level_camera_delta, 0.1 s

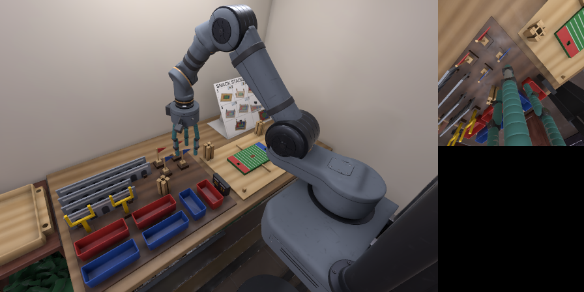R -94 564 664, 0 100 0, 81 0 59, 64. Base. Camera 719, 4 63 78, 100 -6 0

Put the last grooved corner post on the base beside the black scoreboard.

R464499455499489499500 B500500500
